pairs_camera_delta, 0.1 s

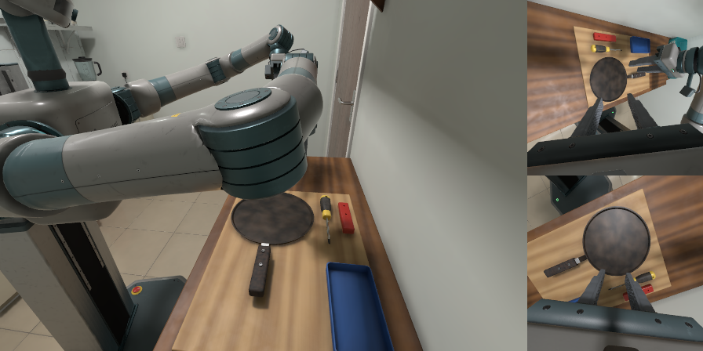R 81 -2 658, 2 87 49, 63 -39 67, 48. L 42 -205 795, -6 99 -14, -9 -14 -99, 58. Base. Camera 505, -2 -87 -49

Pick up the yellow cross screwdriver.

R: position x=+18 y=+5 z=+7 rotation rx=+0.5 ry=+9.7 rz=+5.1 | L: position x=+0 y=+1 z=-35 rotation rx=-5.5 ry=+1.5 rz=+0.6 | base forward=+0 left=+0 turn_left=+0.0
